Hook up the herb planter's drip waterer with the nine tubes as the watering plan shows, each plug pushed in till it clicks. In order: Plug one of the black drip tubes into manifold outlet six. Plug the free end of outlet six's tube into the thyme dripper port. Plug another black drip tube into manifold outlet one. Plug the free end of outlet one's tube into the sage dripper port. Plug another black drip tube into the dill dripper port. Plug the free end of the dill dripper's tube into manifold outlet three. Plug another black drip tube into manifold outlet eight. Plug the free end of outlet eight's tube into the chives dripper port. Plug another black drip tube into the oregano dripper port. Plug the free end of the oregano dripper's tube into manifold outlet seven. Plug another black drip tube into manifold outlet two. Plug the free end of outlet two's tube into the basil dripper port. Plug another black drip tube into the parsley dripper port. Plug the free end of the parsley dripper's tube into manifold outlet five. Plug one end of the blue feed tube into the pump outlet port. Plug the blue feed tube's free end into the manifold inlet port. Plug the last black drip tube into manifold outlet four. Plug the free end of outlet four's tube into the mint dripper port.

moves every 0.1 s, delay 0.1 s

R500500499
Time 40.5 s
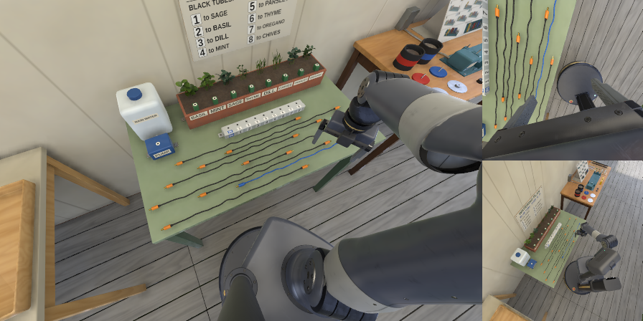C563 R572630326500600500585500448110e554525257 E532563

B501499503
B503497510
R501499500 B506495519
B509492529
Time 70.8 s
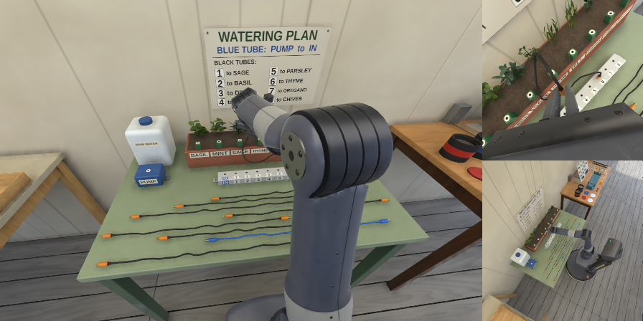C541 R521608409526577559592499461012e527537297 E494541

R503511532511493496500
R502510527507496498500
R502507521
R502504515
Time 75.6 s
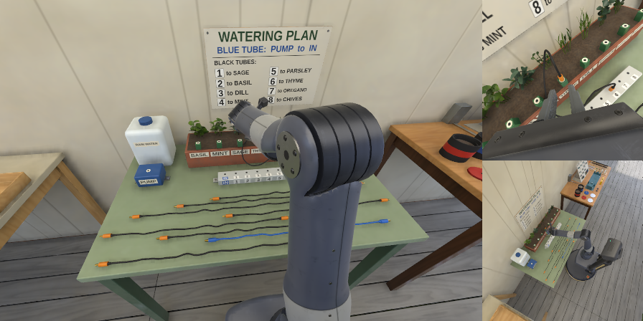C541 R516606409526572564593500462025e526537295 E494541

R496487475486510507500
R497489474486510507500
R498493474486510508500
R500495473487511509500
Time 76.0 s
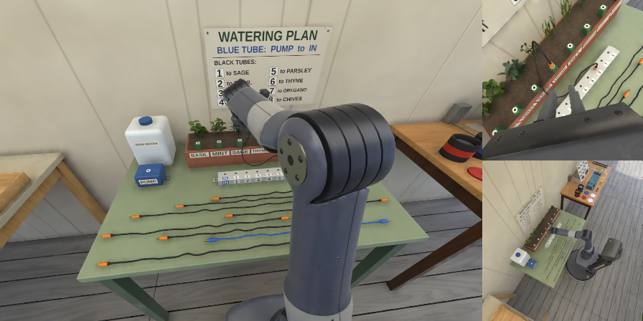C541 R515601398526586544586500449025e526536293 E494541

R501497472487511509500
R501500473488510509500
R500503474488510510500
R499507475488511510500
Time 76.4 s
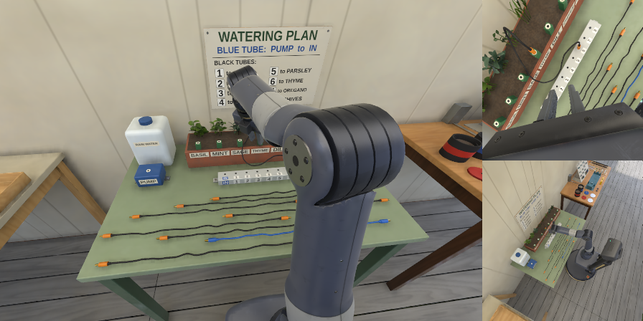C541 R515600386519595523577500436025e528535292 E494541

R496511477488511510500
R493514479489510511500
R490517484490510512500
R488519488490511512500
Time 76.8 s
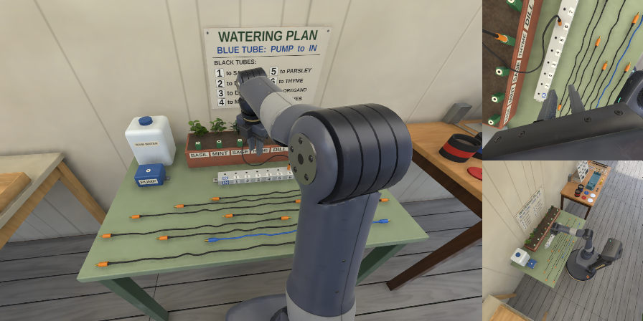C541 R512606376505600504565500424025e529536293 E494541

R487520491491510512500
R486520493492510512500
R486520495492510513500
R486520496492510514500
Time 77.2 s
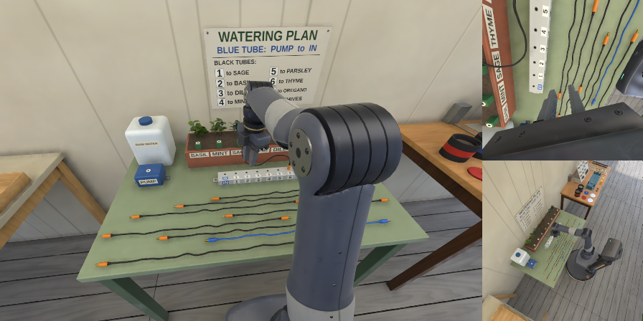C541 R506615373486599491552500415025e530538298 E494541

R486520497493511514500
R487520497494511513500
R486520497495510514500
R486521496495510514500
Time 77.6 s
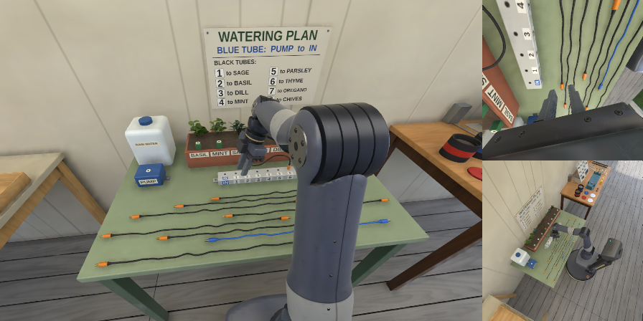C541 R499624372464592485538500407025e531540303 E494541

R487520496496510514500
R487521496496510515500
R486521496496510515500
R487520496497510514500
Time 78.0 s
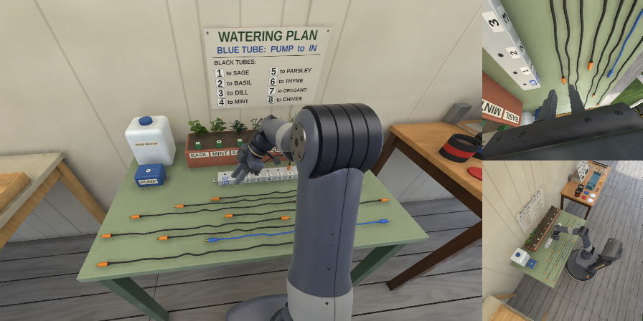C541 R493634370443581486524500403025e533542307 E494541

R489518497498509511500
R490515497499506508500
R493511497
R496507498
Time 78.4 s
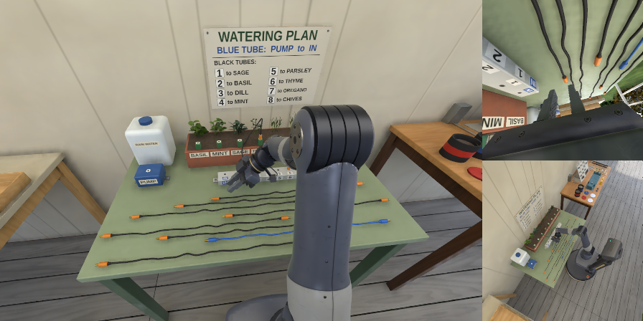C541 R488642369430571491513500401025e533544311 E494541

R498503499
R499500499500500501500
hold
hold
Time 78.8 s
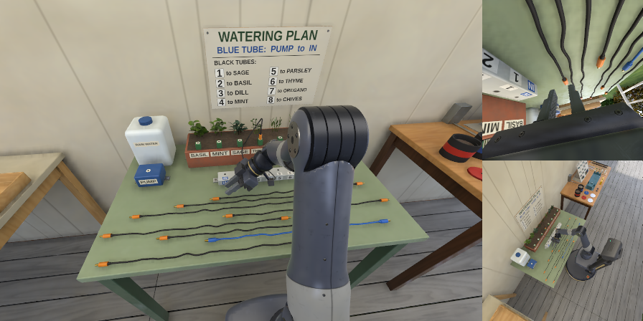C541 R487643369430570491513500401025e533544312 E494541

hold
R495502498500500500495
R489505497
R484508495500499499500
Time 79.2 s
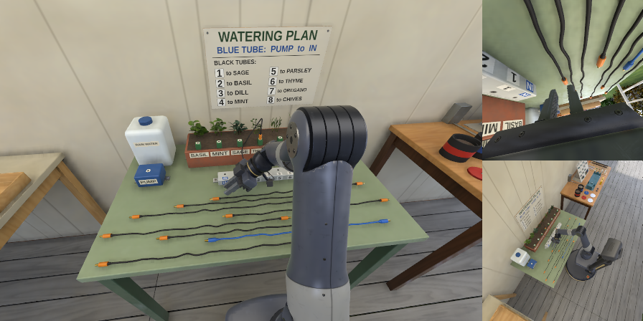C541 R484644368429570491513500401020e532545312 E494541

R482509495
R484509496
R488509497
R492509497
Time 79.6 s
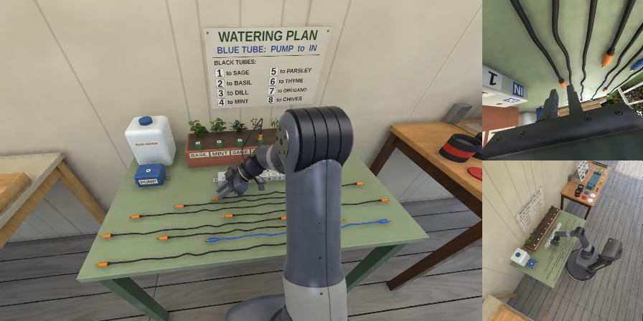C541 R477648367430571490513500401020e528546314 E494541

R496508498
R499506499
R501505499
hold
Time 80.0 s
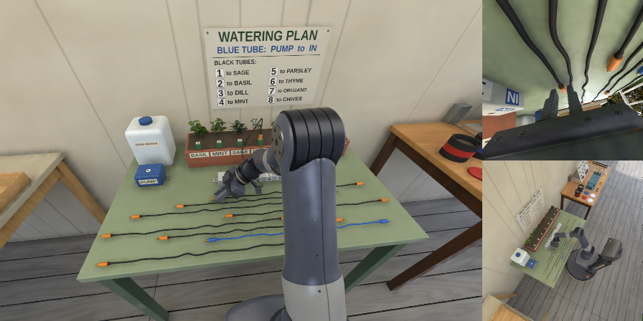C541 R476651366430571490513500401020e527548315 E494541

hold
R501501500500500500480
hold
hold
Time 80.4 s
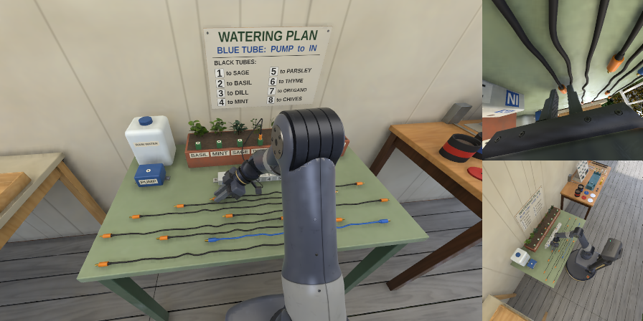C541 R476652366430571490513499401013e527548316 E494541

hold
hold
hold
R502493501501499499500
R504486502501498498500
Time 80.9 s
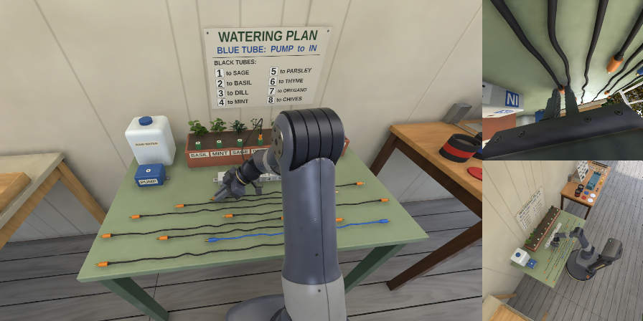C541 R476651366430571490514499401012e528547315 E494541

R506482502502495494500
R507482503503491489500
R507485503503489487500
R507487504503488487500
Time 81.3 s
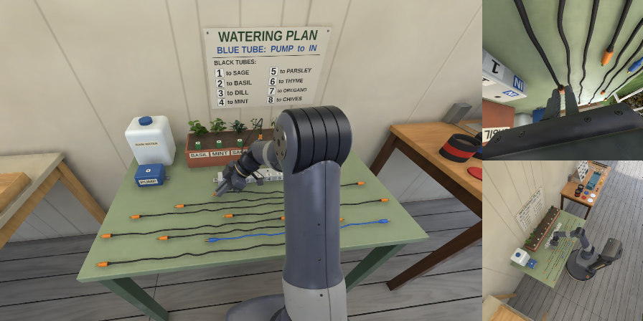C541 R479644368440579486523501403012e527544311 E494541

R508489504504488487500
R509490505505489487500
R509490505506489487500
R509491505506488487500
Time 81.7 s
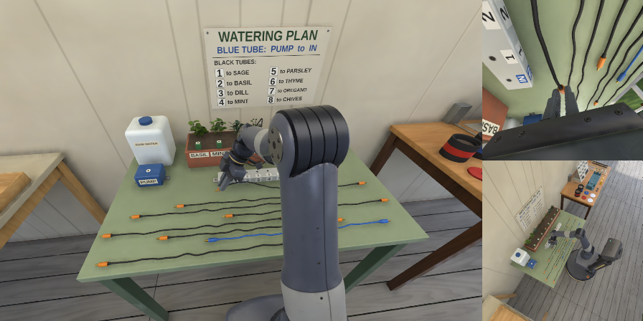C541 R482639370460590483540500408012e524544309 E494541

R509492504506488487500
R510494504507488488500
R510494503508488489500
R510495503508489489500
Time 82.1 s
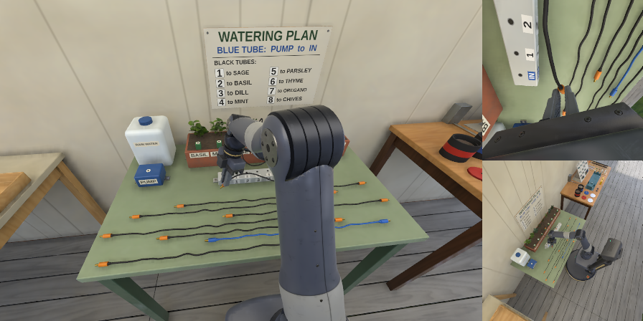C541 R486636372481597487557500418012e522543306 E494541

R509496503509489489500
R509496504510488489500
R509496504510488490500
R509497504510489490500
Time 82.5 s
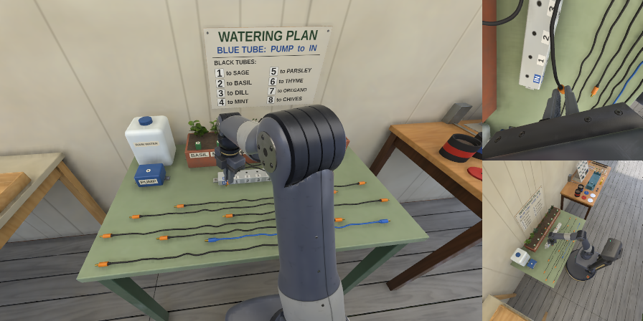C541 R490635374498600499570501429012e520541302 E494541

R509497505511488491500
R509497506511488491500
R508498507511489492500
R507499507512489492500
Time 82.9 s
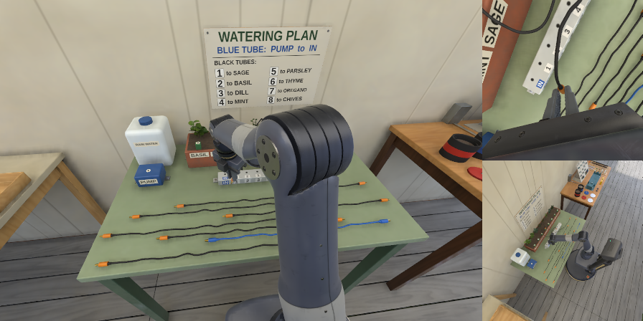C541 R494634377511598516582500443012e520539298 E494541

R505500507512488493500
R504500508512488493500
R504500509513489494500
R502501510513489494500
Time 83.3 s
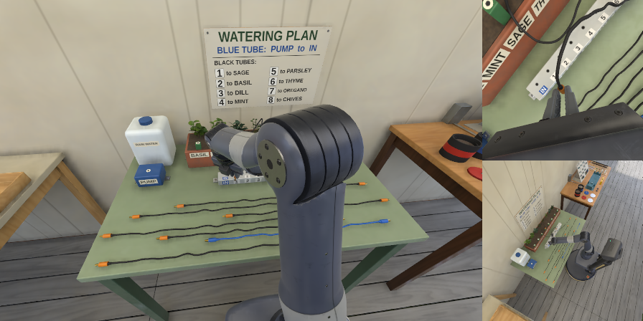C541 R496634380517592536591500458012e520537294 E494541

R501501509513488495500
R500502509514488496500
R500502509514488497500
R500503510513489497500
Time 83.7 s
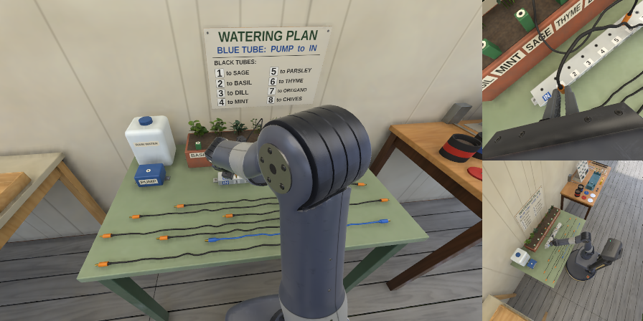C541 R496635385514581557597500475012e520537292 E494541

R501504513511491498500
R501505516508493499500
R501505515505496499500
R501504513
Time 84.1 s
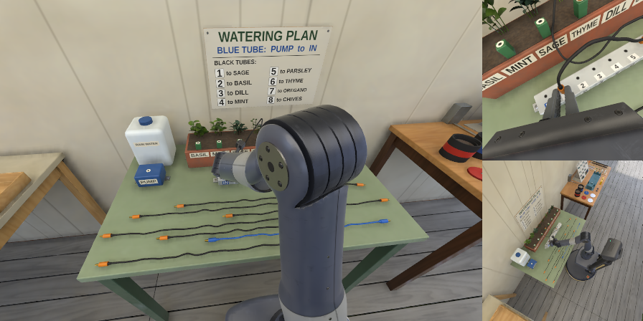C541 R495637391508572569599500488012e519538296 E494541

R501502508
R501500504
hold
hold
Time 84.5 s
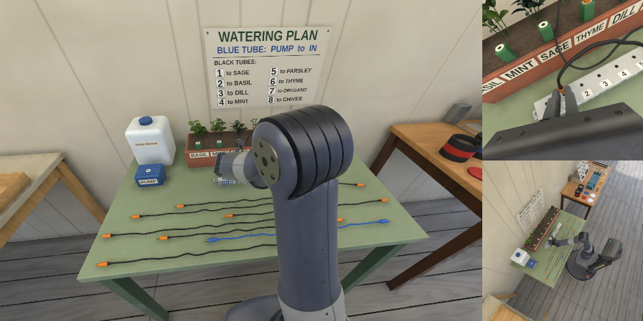C541 R495638394508571570599500488012e519539298 E494541

hold
hold
hold
hold
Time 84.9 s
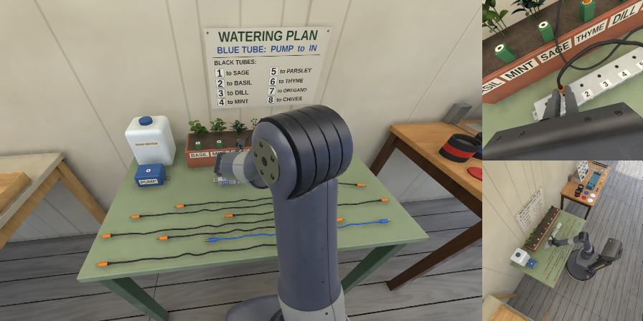C541 R495638394508571570599500488012e519539298 E494541

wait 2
R499502500
R498505499500500501500
R499507499
R500506499
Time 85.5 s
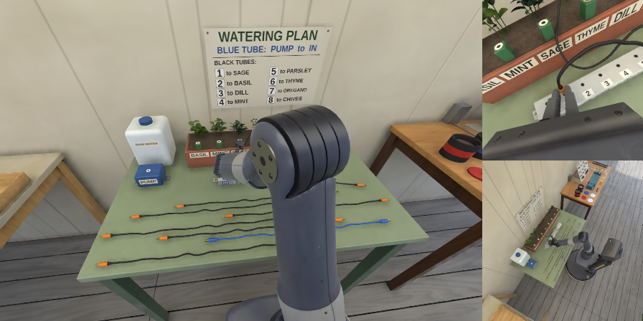C541 R495640394508571570599501488012e518540299 E494541

R500505500
R501505500
hold
hold
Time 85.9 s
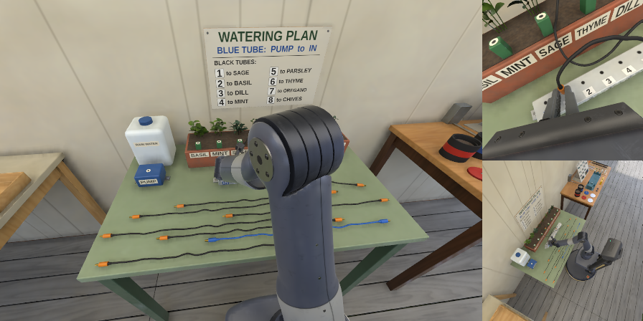C541 R495642394508571570599501488012e518540300 E494541

hold
R501506500
R501509500
R500510499
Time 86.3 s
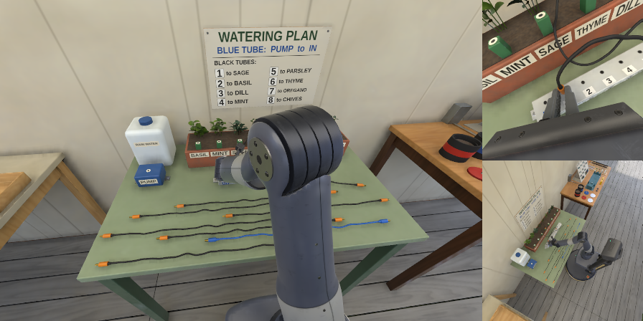C541 R495642394508570571599501488012e517540300 E494541

R500513499
R501514499
hold
R501509499
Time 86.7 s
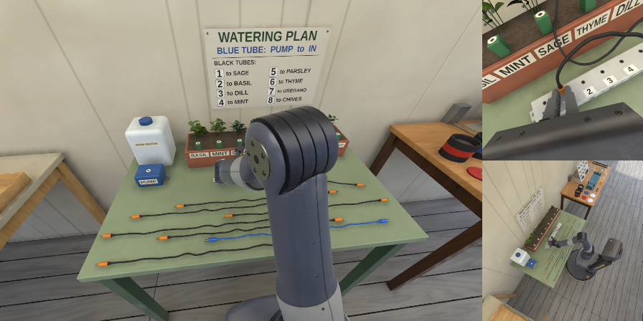C541 R495643395508569572599501488012e517541301 E494541

R501506499
R501505499
hold
hold
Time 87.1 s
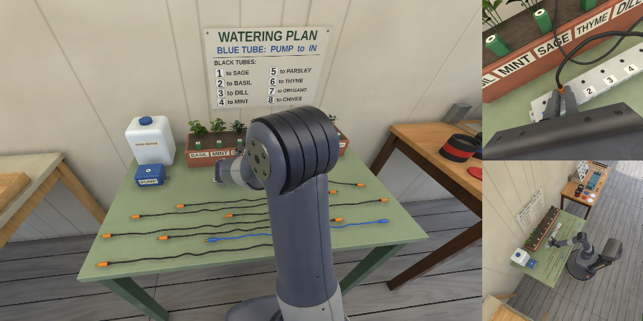C541 R495643394508570571599501488012e517541301 E494541

R500502499
R500501500498500500510
R500500500499500501508
hold
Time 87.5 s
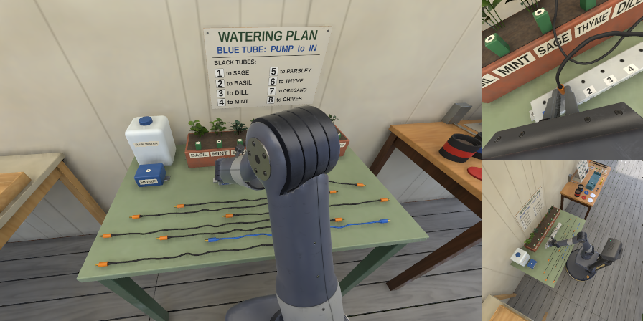C541 R495643394508571570599501488020e517541301 E494541

hold
R501498499
R501488499
R501479500
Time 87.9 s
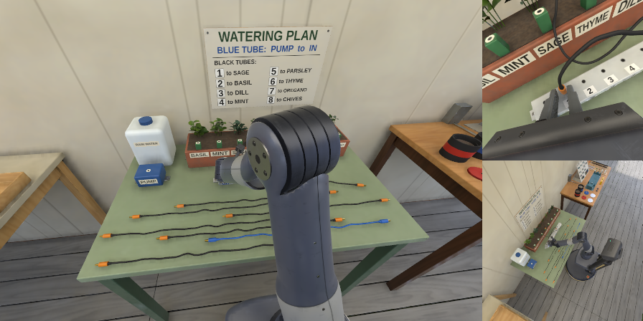C541 R495642394508571570599501488020e518540299 E494541

R502484504
R502493509
hold
R501500502
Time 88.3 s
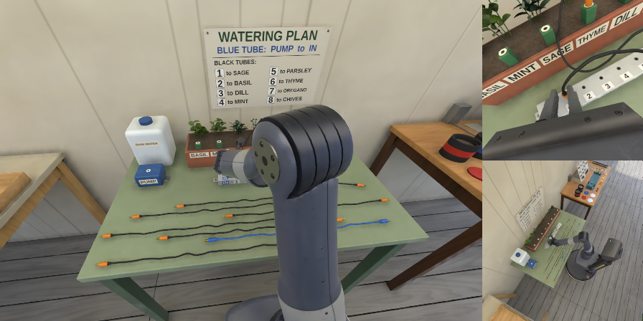C541 R495637397508571570599501488020e519539298 E494541

hold
R501499500500500500489
hold
hold
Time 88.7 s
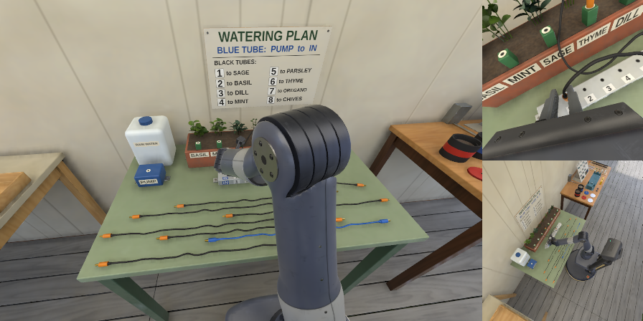C541 R495637397508571570599501488011e519539299 E494541

hold
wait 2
R501502499
R500505499
R500508499
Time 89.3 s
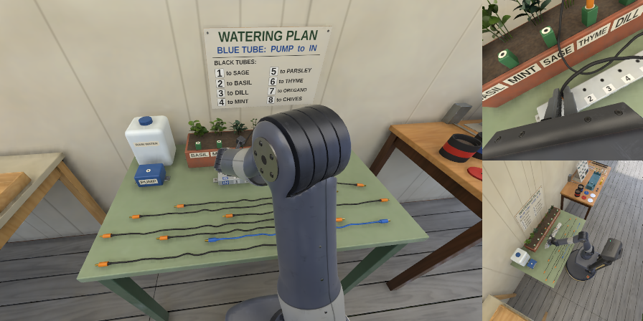C541 R495637397508571570599501488009e519540299 E494541

R501510499
R501512499
R501513500
R501511500
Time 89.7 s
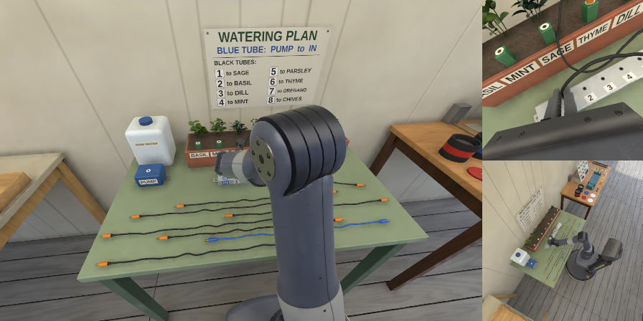C541 R495639397508570571599501488009e518540300 E494541

hold
R501508499
R501504499
R501503499
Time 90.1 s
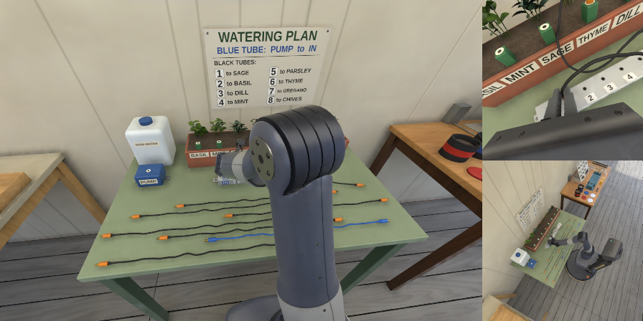C541 R495639397508570571599501488009e518540300 E494541

hold
hold
R501502500
R501501500499500500517
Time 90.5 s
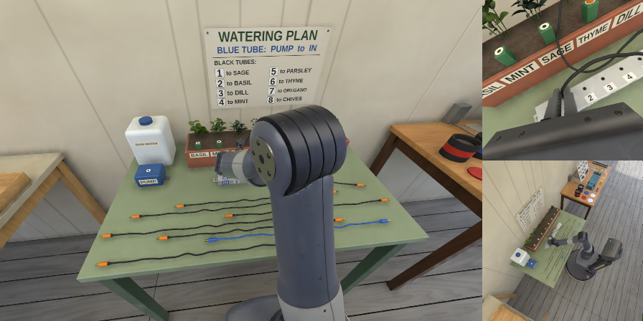C541 R495639397508570571599501488009e518540300 E494541

hold
hold
hold
R500498499
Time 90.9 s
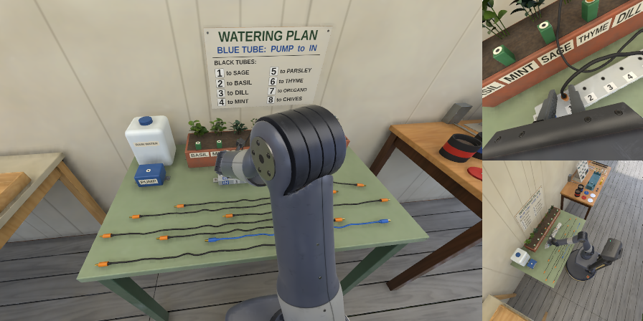C541 R495639397508571570599501488026e518540300 E494541

R500493494
R499487487
R499481480
R499476474498498500500
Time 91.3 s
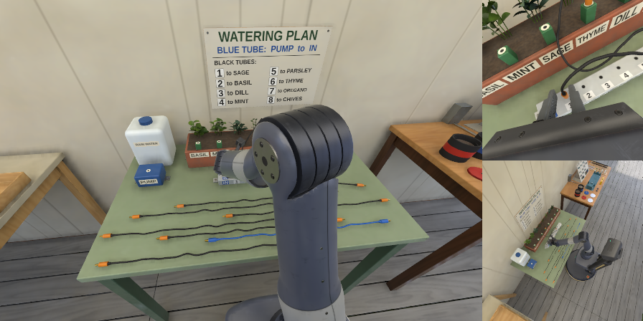C541 R495635393508571570599501488026e520537294 E494541

R499474470494494500500
R501477468489490500500
R508485469487487500500
R516493472486486500500
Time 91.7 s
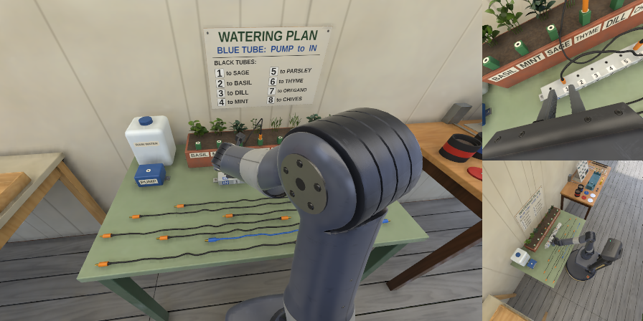C541 R495625380500578562600500499026e528532279 E494541

R526500482486487499500
R535503492486487499500
R539504498486487498500
R539504501487486497500
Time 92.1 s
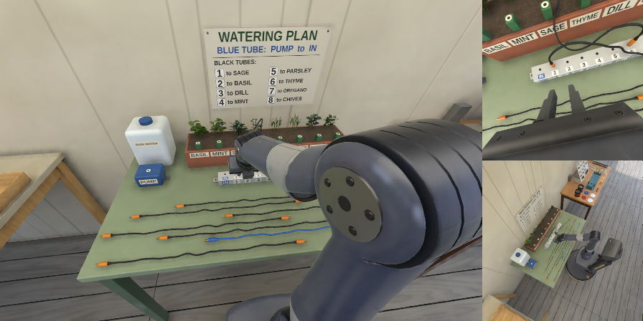C541 R507625374491589544598501519026e533532277 E494541

R539505502487486496500
R539505503487486496500
R539505503488487495500
R540504503488487494500
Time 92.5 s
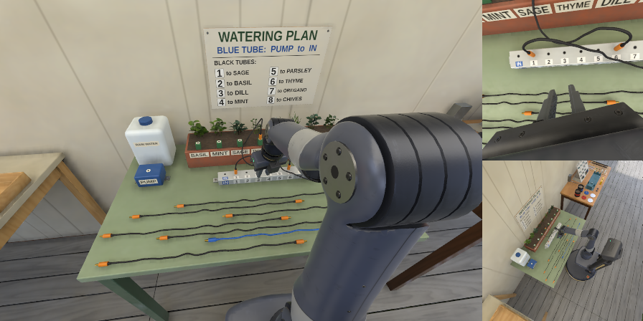C541 R524627375489597523592501539026e536533286 E494541

R540504503488487493500
R539505503489487492500
R538505502490487492500
R539504503490487492500
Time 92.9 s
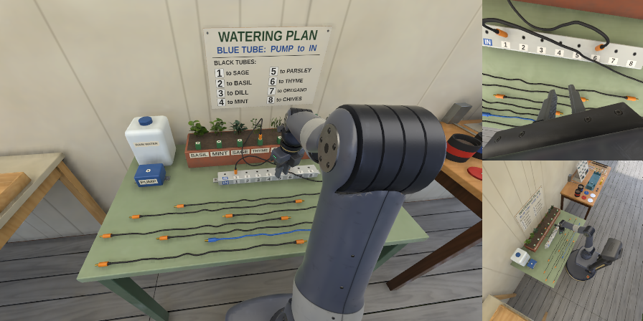C541 R542629376497600504582500557026e539537297 E494541

R538504503490487491500
R539504504490487490500
R539504503491487490500
R538505503491487490500
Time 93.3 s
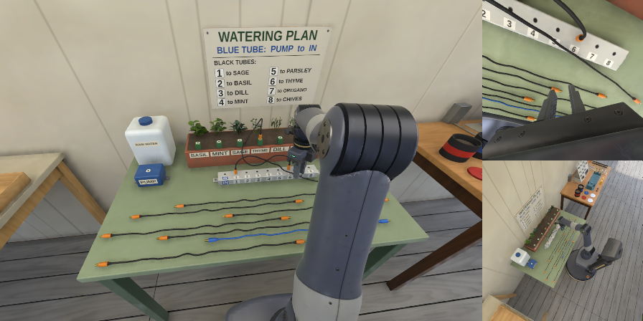C541 R559631378510599490569500572026e543542307 E494541

R538505503492486489500
R537505503493487489500
R538505503493487488500
R538505504494487488500
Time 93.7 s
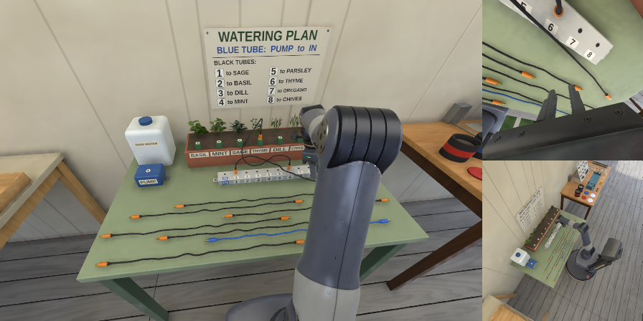C541 R576634379529594481553500585026e546546314 E494541

R537506503494486488500
R537507503495486487500
R537509504496487487500
R536509503496487487500
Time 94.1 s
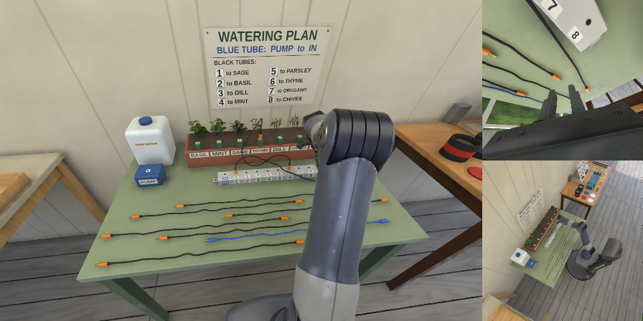C541 R593637381550585482534500594026e548550318 E494541

R535509503497487487500
R532508503498488488500
R527508502499490491500
R521506502500493494500
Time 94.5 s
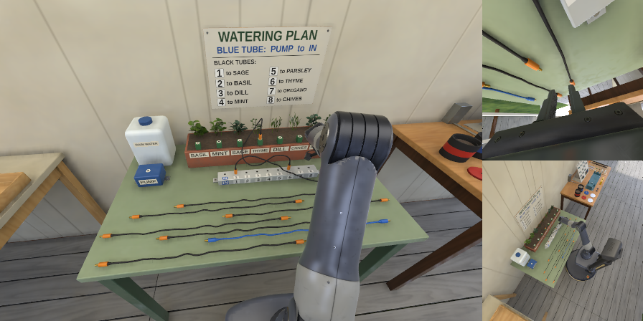C541 R607641383567574488517501599026e551552320 E494541

R514504501500497497500
R509503500
R504501499
R501499499
